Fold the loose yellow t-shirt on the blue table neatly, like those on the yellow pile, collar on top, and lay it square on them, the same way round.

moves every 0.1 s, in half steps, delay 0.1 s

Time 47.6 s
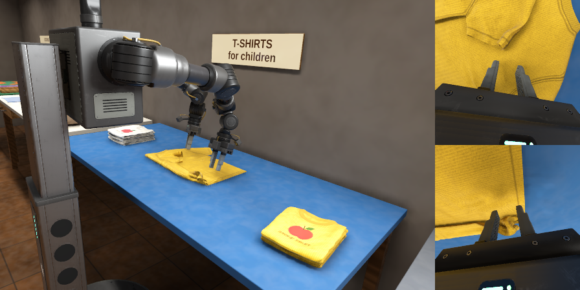C517 R501623558476594477570500429033e505524523 L464623626481596481476514596033e427522622

R501496502
hold
hold
hold
R487488488499500498494 L488496489500500500495
R474478478499500498488 L476492478500500500488
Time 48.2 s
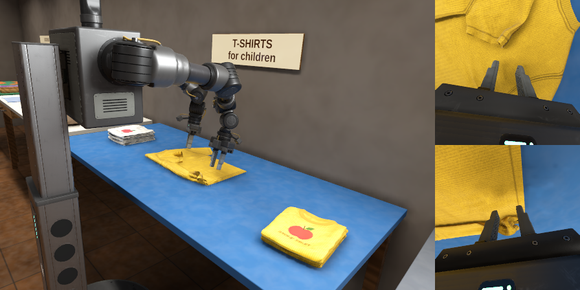C517 R501622558477595478570501429033e506523522 L464622626482597482476514596033e427521622

R464470470500500500500 L468488472
R458472465500500500492 L467488470500500500494
R454478461 L463494468
R451488457498500501494 L460498468500500500494
R450498456497500505500 L456504466497500503500
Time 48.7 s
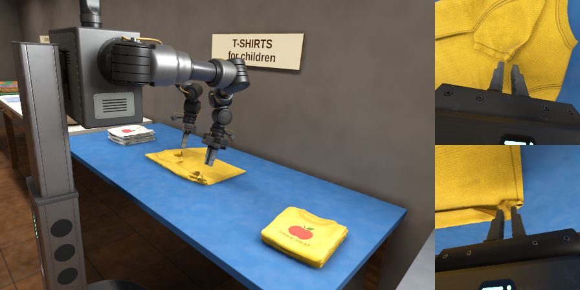C517 R492616551478595478570500429015e514518515 L457620620482597482476513596015e419518629

R447504456492500509494 L456506464494500505493
R447510456486500514500 L455512462491500511500
R450516459483500517500 L456516464488500513500
R456528464 L460526468
R466538471 L466534471
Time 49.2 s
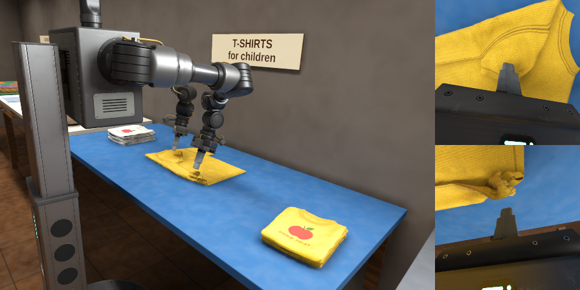C517 R479618540470591470570500429000e517522511 L446622611476594477475517595000e414520632

R481544484498500501500 L477536485
R499542498 L493534501
R519532516 L511526522
R534520529 L524516535
R541510533 L528508542
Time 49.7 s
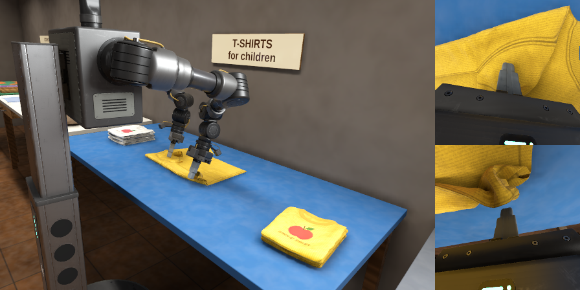C517 R476627538468589468570500429000e514530512 L442630609475594475475518595000e413526632

R540506529 L528506542502500499500
R539504527 L523504540509500492500
R540506526 L520502536514500486500
R540508526 L518502534512500487500
R542510525 L520502533
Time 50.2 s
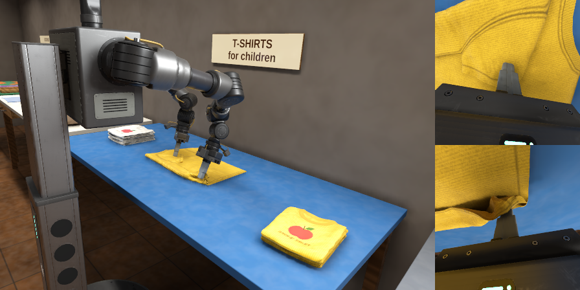C517 R487629545468589468570500429000e509530517 L449632619479596479475515596000e415526630

R542510522 L520502533
R544510521 L523500533
R544508518 L520500533503500497500
R545504520502500499500e461514525 L520500533506500495500
R544500521506500495500 L517500533508500494500
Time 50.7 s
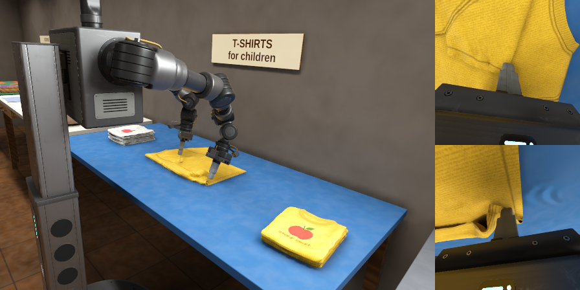C517 R497632551468589468570500429000e500533524 L454632627482597482476513596000e418527628

R544500521511500488500 L518498534508500494500
R545496520514500486500 L521494532508500491500
R544490521516500484500 L523486530508500491500
R539474525514500486500 L522472529508500494500
R532460525514500486500 L523458528508500494500
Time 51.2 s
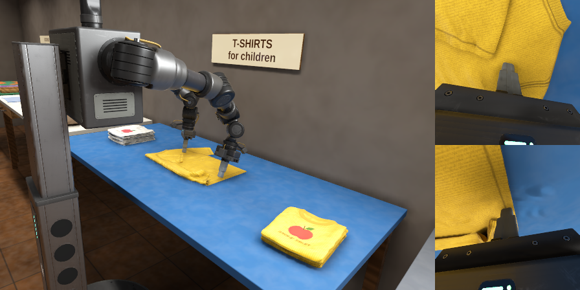C517 R508631556475594476570500429000e501531524 L459631636488599488477509597000e419526628

R525446526514500486500 L523446525506500492500
R518442521514500486500 L518444519506498492500
R509460514 L512460511
R503482503505500496500
hold
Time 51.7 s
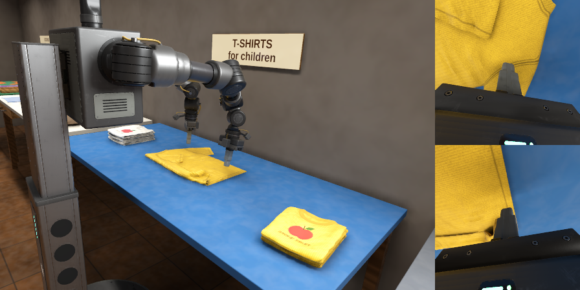C517 R514620562486598486570500429000e510519519 L464620641494600494476505597000e417518630

hold
L500500500
R483498501500508500500 L499498498500496500510
R451494504501522502500 L499498498501486502506
R427490509501534502510 L500498500501476502507
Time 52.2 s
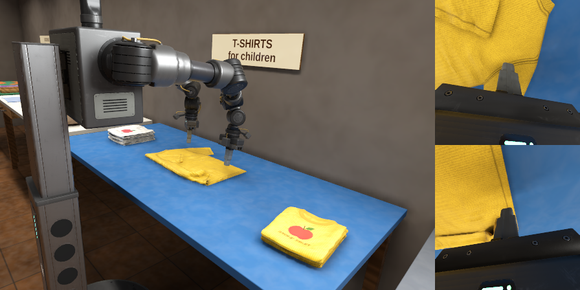C517 R513619562487598487569500428000e511519518 L464620641494600494476505597000e417518630

R422490510501536502507 L503498500501474502500
R428492511500538503500 L501498502500474500506
R432494510500538503500 L500498500500474500500
R435496510500538503504 L500498500500474500500
R440500509501536502500 L502498499501474502500
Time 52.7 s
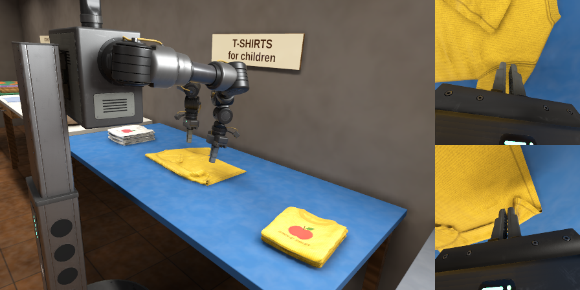C517 R497617564482598492547501412004e514521515 L464619641494600493458504590007e416519631

R445502509501538502503 L502498499501474502503
R451504510500538503500 L503498500501474502500
R455504509500538503500 L503498500500474500500
R458506509500538503500 L503498500500474500500
R462510508500538503503 L500498500501474502505
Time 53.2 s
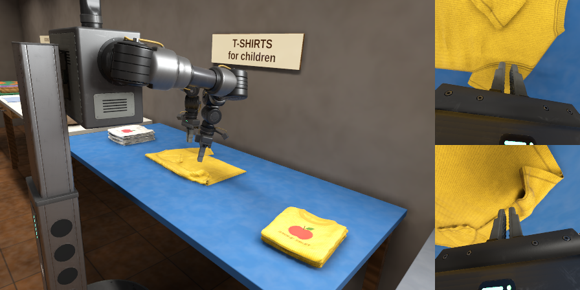C517 R482618567479598499513502401007e514526514 L465619641495600492437503577010e416520631

R468512509500536503500 L500498500501474502500
R472512508501536502500 L500498500501474502500
R475514505501538502500 L501498502501474502500
R480516504501538504500 L503498500501474502504
R484518503500538503500 L503498500500474500500
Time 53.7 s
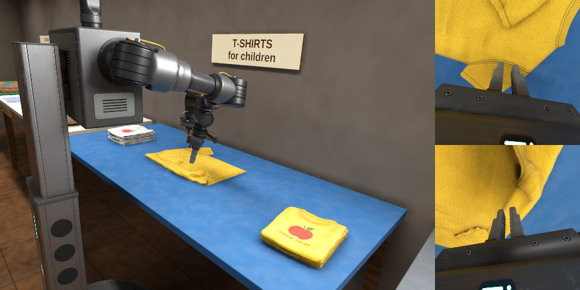C517 R475620568479598506483502401010e513533512 L465618641496600492422502563015e415521631

R487518503500538503503 L502498499502472499500
R488520502500536503500 L501498502503474500500
R493522501500536503500e501524486 L500498500501474502504
R497524500500538503500e503524482 L503498500501474502500
R503524497500538503500e503526482 L502498499501474502500
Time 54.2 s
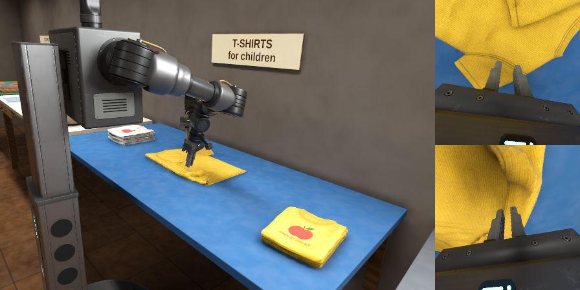C517 R471626569479597513450501413013e513540509 L465618642498600493409501541023e414522632

R503524495500538503500e503528479 L503498500501474502500
R509522489500530503500 L503498500500474500504
R519518479 L501498502502474499500
R530512470 L500498500503474500503
R535506468 L500498500501474502500
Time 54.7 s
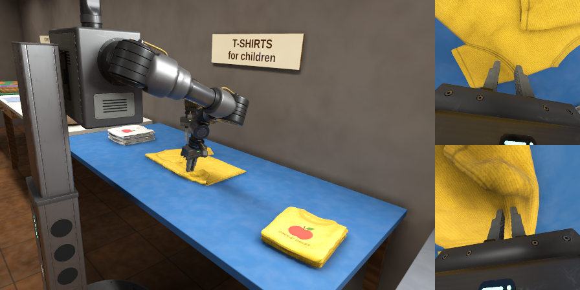C517 R473631567481597518429499430013e514546504 L466618642499600493402500519027e413523632

R538504468 L503498500501474502500
R541502468 L503498500501472502500e499496498
R540500469500500500500 L501498502503474500500
R540498469 L501498502503474500500
R540500469 L501498502503474500503
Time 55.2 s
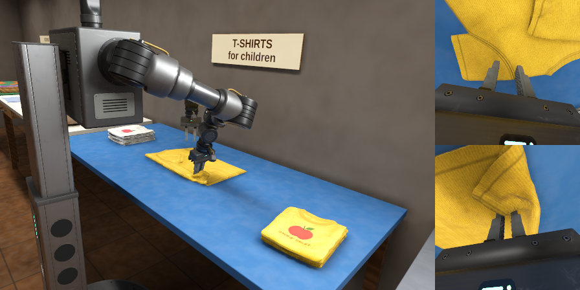C517 R482632559481597518429499430013e520546495 L466617642499600494400499496030e413523632

R541500468 L500498500501474502500
R541500468 L500498500501474502500
R540500469 L501498502502474499500
R538500468 L501498502502474499500
R537500466 L501498502503474500500e501490502
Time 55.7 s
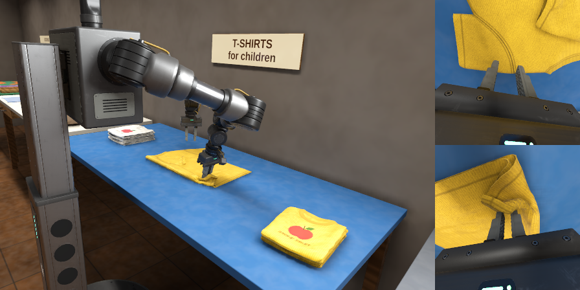C517 R492632552481597518429499430013e526545485 L466617642500600496403499474033e412525633

R535500468e519488466 L503496500503474500500
R536500465 L503496500503474500500
R537496463 L500498500501474502500
R536490465 L501498502501474502500
R539476475 L503498500503474500500
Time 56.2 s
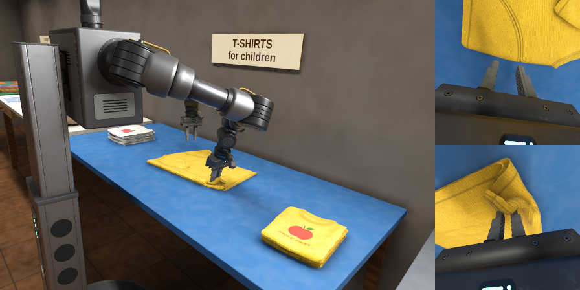C517 R502632543481597518429499430013e530542476 L467616643500600498412499452033e412524633

R545460488 L501498502503474500500
R546444511 L500498500503474500500e503492500
R541440533 L501498502503474500500
R529448538 L501498502503480500500
R514474522 L498500501500490500500
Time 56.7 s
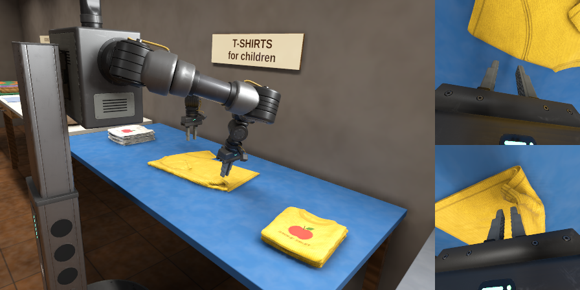C517 R512622542481597518429500430013e533534473 L467616643500600500425500434033e412523633

hold
hold
hold
hold
hold
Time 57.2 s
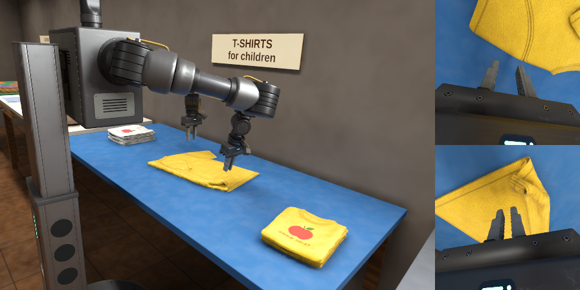C517 R514618545481597518429499430013e533532475 L467616643500600500428500431033e412523633

R500502497499494498506
R502504490498486494512 L500500500
R503506487496478493500
R503508485497474490518
R503508482495470488500
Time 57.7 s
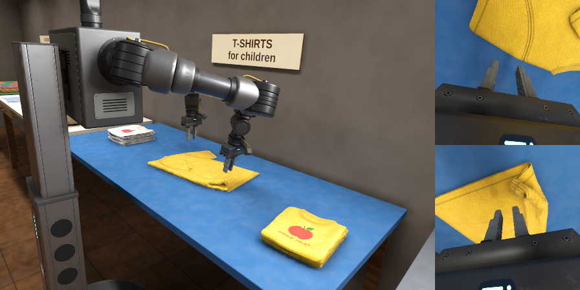C517 R514619544483597516433500426020e533531476 L467616643500600500428500431033e412523633

R503510479495468488507
R505508481493466488500
R505510481493464488504
R503508482494466487500
R503510479495468488500e499488511 L500500500
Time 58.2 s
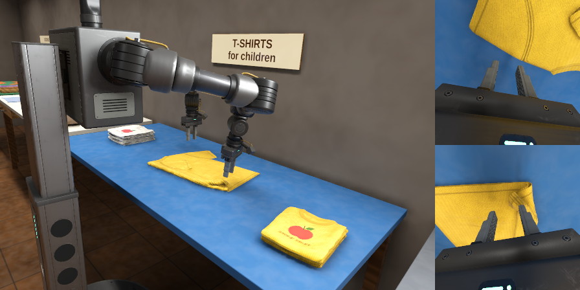C517 R515621540489599508456502410042e533529480 L467616643500600500428500431033e412523633

R504508483495470488500
R504508483495472491500
R503506487495476491500
R504506489496480493500
R500502494499488496500
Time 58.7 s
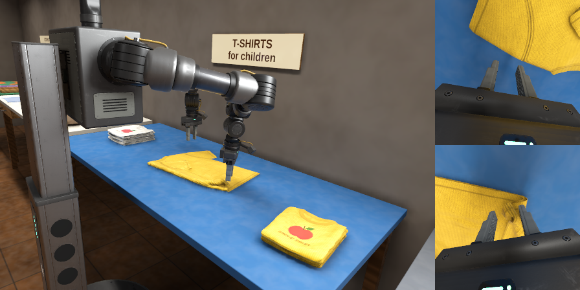C517 R516624535498600501483501401042e532527482 L467616643500600500428500431033e412523633

hold
hold
hold
R500508500499500498496
R500514500499500498492
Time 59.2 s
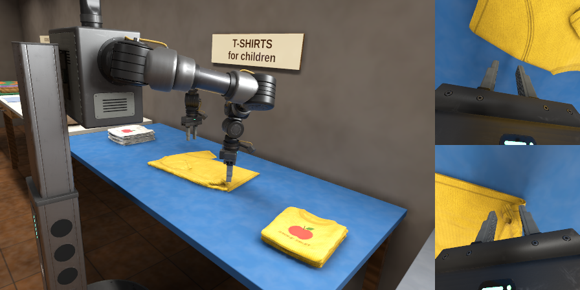C517 R516624534500600500488500401042e532527482 L467616643500600500428500431033e412523633

R498520501
R498524501
R496526501
R496526501
R497522503
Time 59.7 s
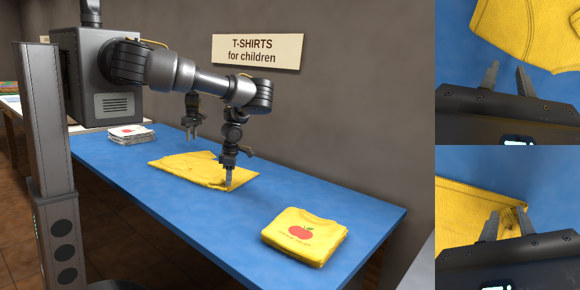C517 R516630535500600500488500401034e531531484 L467616643500600500428500431033e412523633

R498516501500500500497
R498508501
R500504500
hold
R500500500500500500490
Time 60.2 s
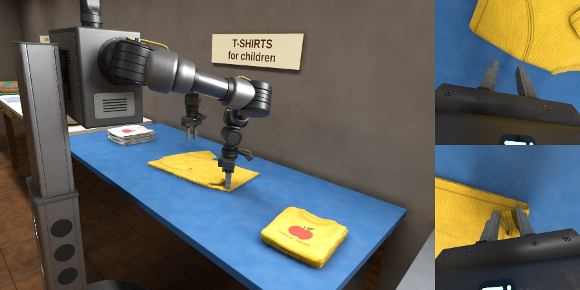C517 R516633535500600500488500401031e530533485 L467616643500600500428500431033e412523633

hold
hold
hold
R500500500500500500490
hold
hold
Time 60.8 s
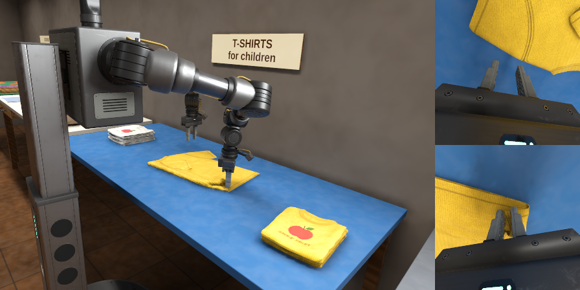C517 R516633535500600500488500401012e530533485 L467616643500600500428500431033e412523633

hold
hold
hold
hold
hold
hold
hold
hold
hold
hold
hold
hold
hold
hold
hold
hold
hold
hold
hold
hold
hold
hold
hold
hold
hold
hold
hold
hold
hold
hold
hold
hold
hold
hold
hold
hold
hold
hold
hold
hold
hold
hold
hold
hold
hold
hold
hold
R500500500500500500494
R500500500500500500494
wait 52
R503478495500508500500
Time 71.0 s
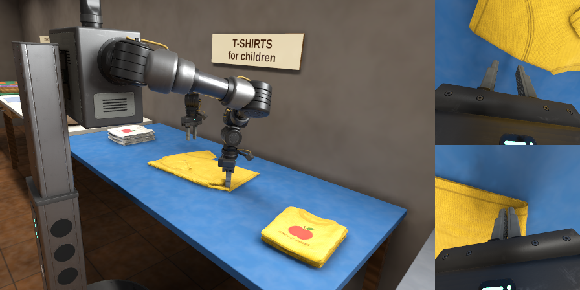C517 R516633535500600500488500401004e530533485 L467616643500600500428500431033e412523633

R507460489500518500500
R509448482502526499500
R508450478500530500500
R505452472500530500500
R501458467500530500500e515472469
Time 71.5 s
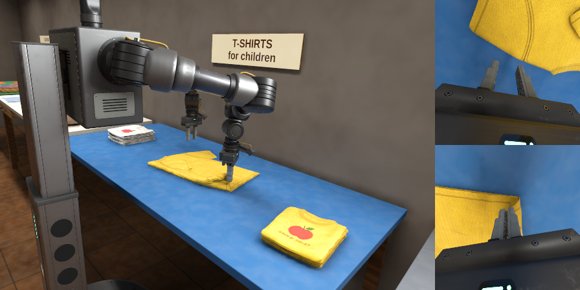C517 R517624532501600500473500404004e533529480 L467616643500600500428500431033e412523633

R493468464500528500500e515468469
R488478461500526500500e512470474
R481490459500524503500e509482474
R479498460498522501500
R478508461500516500500
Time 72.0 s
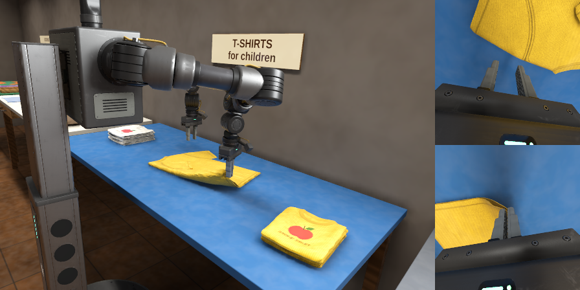C517 R515617523501600500451501413004e536522472 L467616643500600500428500431033e412523633

R479510463500512500500
R480514467
R484512474
R488510486
hold
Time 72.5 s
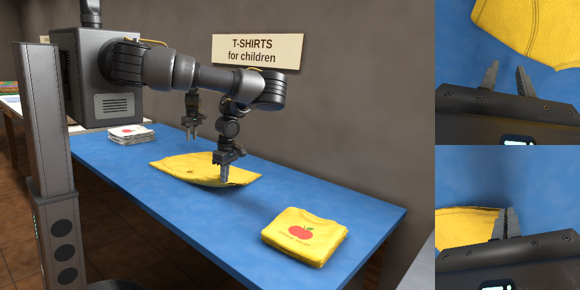C517 R511619515500600500443500418004e537525467 L467616643500600500428500431033e412524633

hold
hold
hold
hold
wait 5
R501508502492500506500
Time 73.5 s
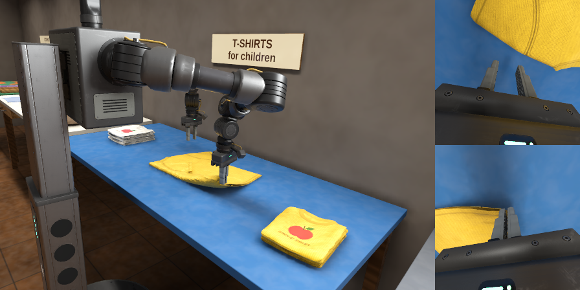C517 R510620514500600500444500417004e537525467 L467616643500600500428500431033e412524633

R504514505483502511500
R507518512477502516500e488498554
R510516515474500516500e486486564
R513512518474500516500e481486574
R513512518474500516500e475492579
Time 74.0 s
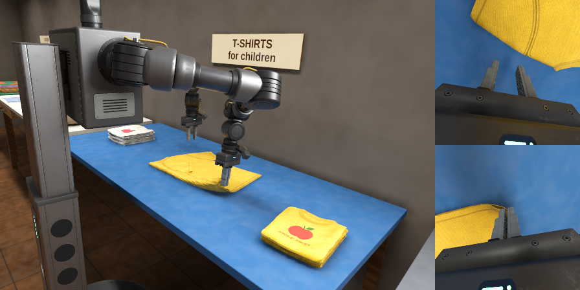C517 R511623516489598484444481419004e535525476 L467616643500600500428500431033e412524633

R515510521476500518500e468496587
R516512523476500518500e460504589
R518512524477500516500
R516514526479500515500
R516516523479500512500e426528596
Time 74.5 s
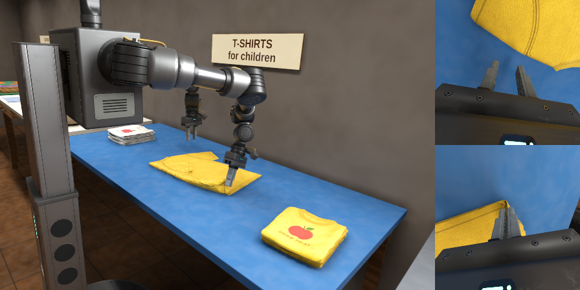C517 R515626522475590465449457426004e526525496 L467616643500600500428500431033e412524633

R515514521484500509500
R510506518491500505500
hold
hold
hold
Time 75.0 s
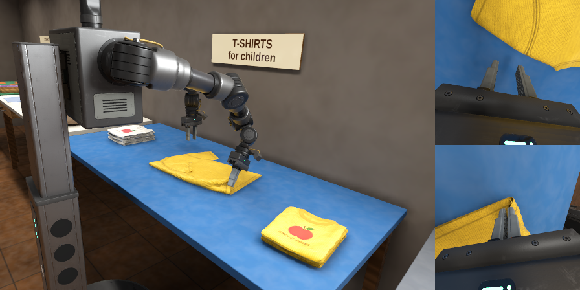C517 R517628526469584456452446431004e512531514 L467616643500600500428500431033e412524633

hold
R500500500
R501500502
R507502502503500497500
R511504504505498496500
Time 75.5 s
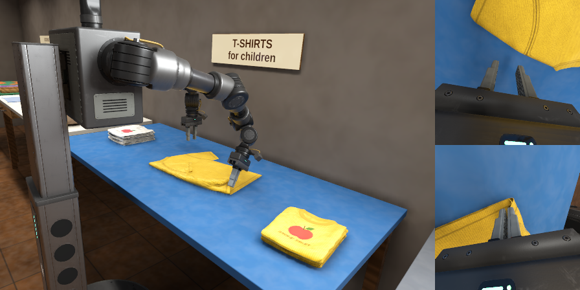C517 R518628526470585456452447430004e512531514 L467616643500600500428500431033e412524633

R517504504505498496500
R515506506503500497500
R511504504
R507504502502500499512
R503500500
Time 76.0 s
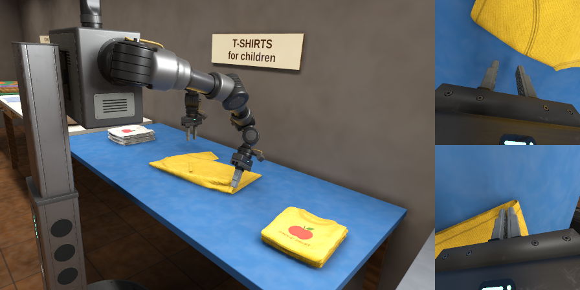C517 R521630527472587459451450429004e512532513 L467616643500600500428500431033e412524633

R499498498500500500518
R499494498
R500494500
hold
hold
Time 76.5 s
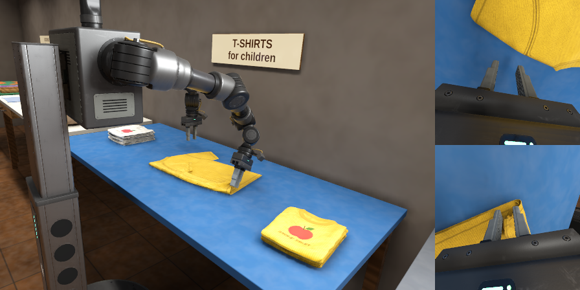C517 R521629527472587459451450429022e513531513 L467616643500600500428500431033e412524633

hold
hold
R501502507509502495500
R503504519517504489500
R508502528521504485500
R510502531521502485500
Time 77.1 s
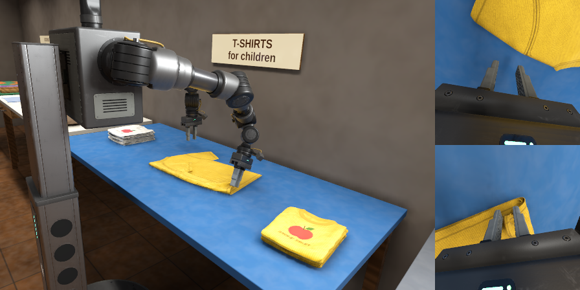C517 R522629529476591465447458426022e517529509 L467616643500600500428500431033e412524633

R514504532522502486500
R517504533522500486500
R521502532520500486500
R525500533520500486503
R527492535520500486500
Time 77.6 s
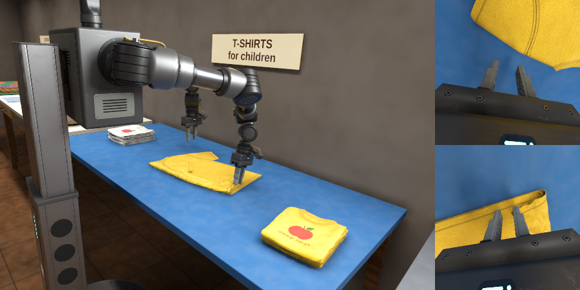C517 R526630537487598482443478421022e523526501 L467616643500600500428500431033e412524633

R527484535518500487506
R528470536517500489500
R528456536517500489500
R528448534512500490500
R522452529509500492500
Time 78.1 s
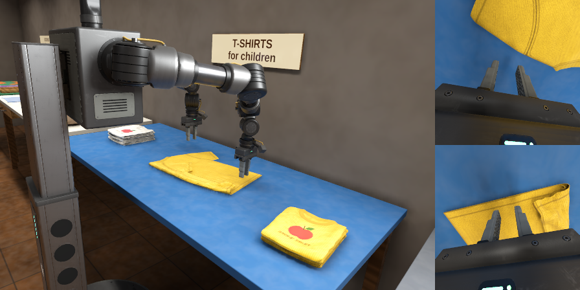C517 R533623546498600497442496419028e526521498 L467616643500600500428500431033e412524633

R513468518
R505488506502500499503
hold
hold
hold
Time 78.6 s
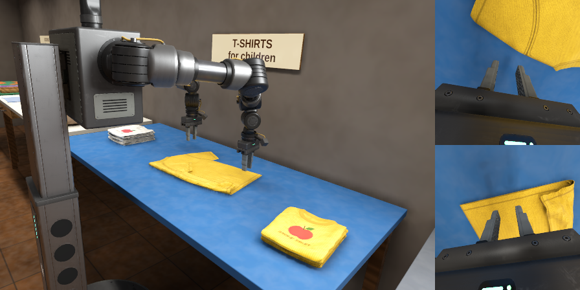C517 R535618549500600500442500419031e527517497 L467616643500600500428500431033e412524633

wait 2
R498498501
hold
R500498500e503494497 Le500496500
Re505498496 L500498500e500500503
Le498506504
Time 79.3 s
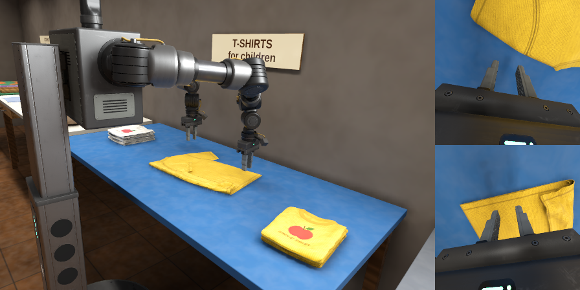C517 R535618549500600500442500419031e527517497 L467616643500600500428500431033e412523633

Re505506496 Le495510504
Re505506493 Le495510504
Re506510492 Le497512505
hold
R499498498e504508492 Le495512504
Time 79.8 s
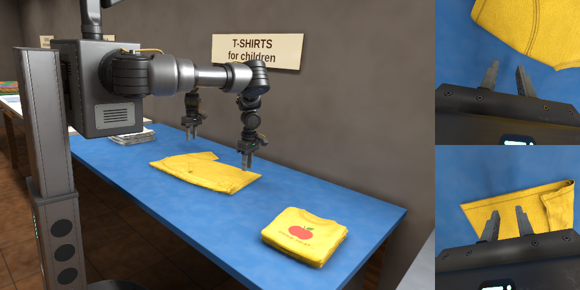C517 R535618549500600500442500419031e528518496 L467616643500600500428500431033e411525634

Re504512492 Le494516505
R499500498500500500500e505518491 Le494522505
Re504512492 Le495518504
Re502512493 Le497516503
R500500500e500514494 Le497516503
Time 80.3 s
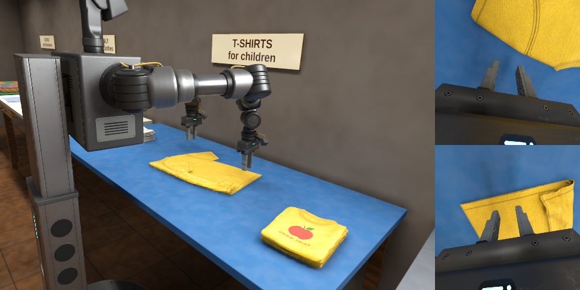C517 R535618549500600500442500419031e529521494 L467616643500600501428501431033e410529635

Re500516494 Le497518503
Re500514494 Le496516501
Re499512496 Le497516500
Re498514494 Le499516498
Re498516494 Le499514498
